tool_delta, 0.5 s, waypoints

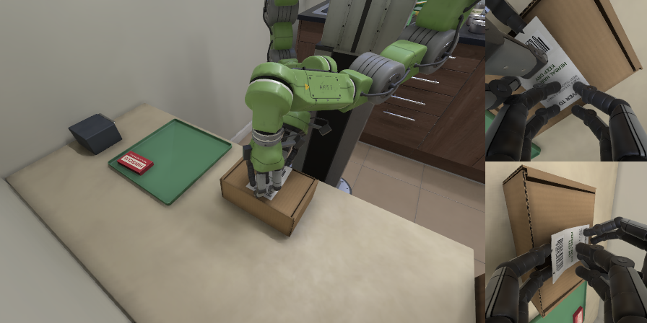R 88 429 418, -40 71 -58, -40 -71 -59, 29, tips 18 -24 148, 18 21 147, -18 21 146, -18 -25 148. L 41 442 351, -2 100 -3, 26 -3 -97, 15, tips 19 16 147, 18 -15 146, -18 -16 147, -18 16 146. Base. Camera 542, -1 71 70, 100 2 0

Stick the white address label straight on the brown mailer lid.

R500501493500500500495t500504499i500500500m500500500r500505499 L502499511500501500514t500501501i500487504m500495502r500500500 B500500500
